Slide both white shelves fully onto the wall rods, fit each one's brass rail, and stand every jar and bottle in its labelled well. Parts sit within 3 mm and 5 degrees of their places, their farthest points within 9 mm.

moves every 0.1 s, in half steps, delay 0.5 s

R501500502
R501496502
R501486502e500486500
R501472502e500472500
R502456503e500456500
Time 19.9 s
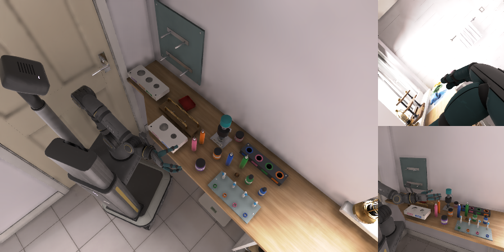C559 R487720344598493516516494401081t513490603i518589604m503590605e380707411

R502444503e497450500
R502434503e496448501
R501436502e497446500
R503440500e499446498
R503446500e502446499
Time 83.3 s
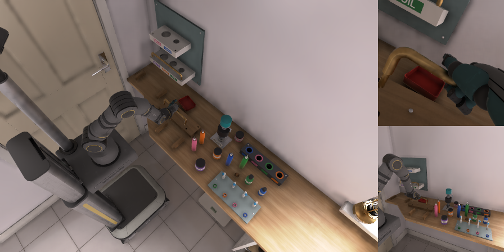C559 R476781448495592539579480558000t546584565i519538547m504538545e435677380

R479382563
R482380560497500500500
R487378557498500501500
R490376554497498502500
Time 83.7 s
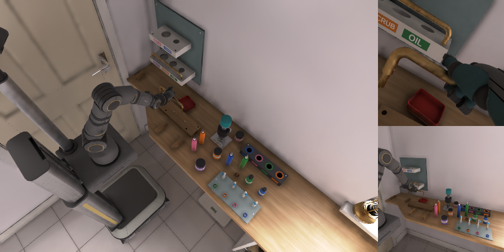C559 R471764459498594535577479560000t546584565i519538547m504538545e421669382

R495376551
R496376552
R495382561500500503500
R493388572
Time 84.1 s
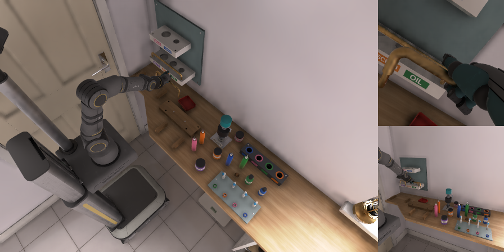C559 R467744470499594533577480561000t546584565i519538547m504538545e410665382

R492404588500500500500
R490422601502500496500
R490444614502502493500
R490464619504502492500
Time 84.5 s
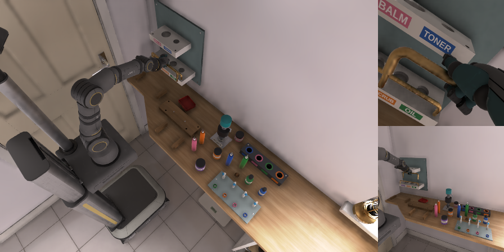C559 R465723479497595531576482562000t546584565i519538547m504538545e407664382

R491480603
R494492579504502495500
R496496545
hold
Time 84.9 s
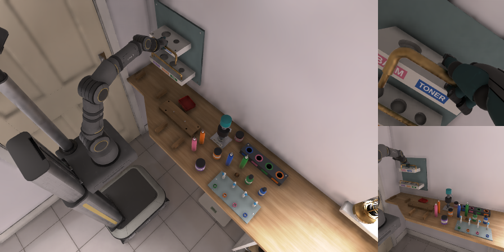C559 R463706492497595531576482562000t546584565i519538547m504538545e411667390

hold
hold
hold
R502498499
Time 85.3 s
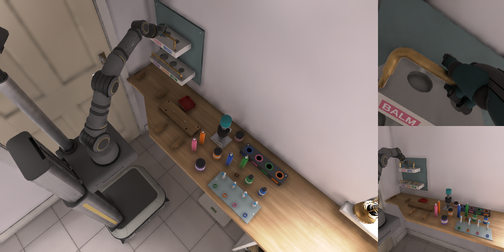C559 R462702511500595532576479561000t546584565i519538547m504538545e416676405

R502498499502500499500
R504504502506500495500
R505510504511498492500
R505516504511498492500
R502518503508498494500
R503516500505500496500
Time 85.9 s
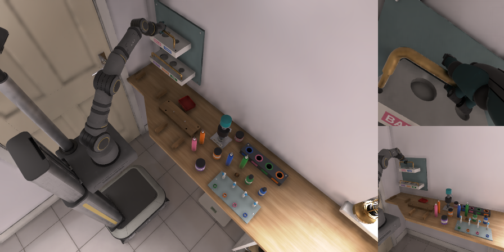C559 R462702513502595533576478561000t546584565i519538547m504538545e416678408

R503518500
R502518499
R502516499
R500512497
